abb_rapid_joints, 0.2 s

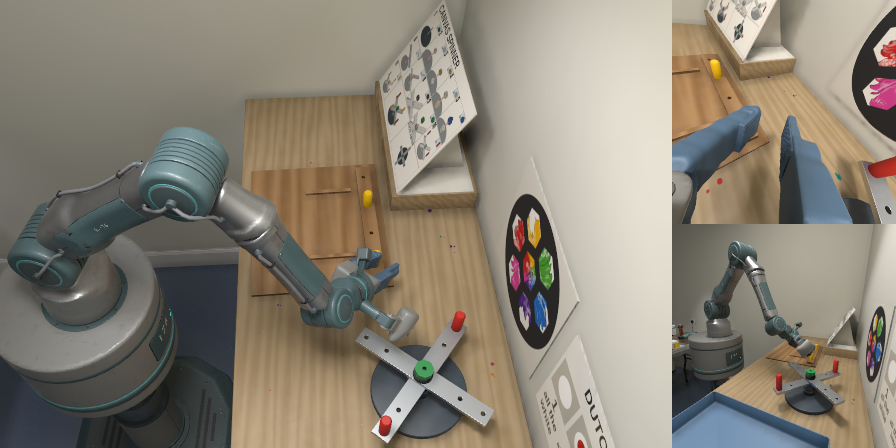R joints 12 43 110 98 50 33, 668 60 133, 53 66 -53, 78 -63 -1, 30. Torso joints 263. Base. Camera 547 -657 1260, 0 60 -80, 100 0 0
MoveAbsJ [11.6,42.8,109.7,97.9,49.7,32.7], vmax, fine, tool0;
g_MoveTo 30.3;
Set_torso [262.7];
Set_base [0.0,0.0,0.0];

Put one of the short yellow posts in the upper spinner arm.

MoveAbsJ [7.3,43.7,113.6,103.1,47.2,27.3], vmax, fine, tool0;
